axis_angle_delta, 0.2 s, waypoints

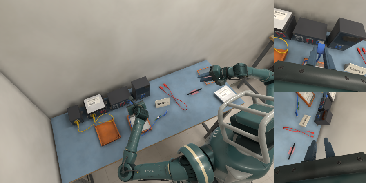R 439 -91 345, 54 54 -64, 45 45 77, 23. L 552 309 163, 76 -1 -65, -1 -100 1, 19. Base. Camera -18 480 1196, 52 -19 -83, -40 -92 -4

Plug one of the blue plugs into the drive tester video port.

right position: 0.0 0.0 0.0
left position: 2.1 -0.8 -4.7; gripper: 0.0
base: 0.0 0.0 0.0
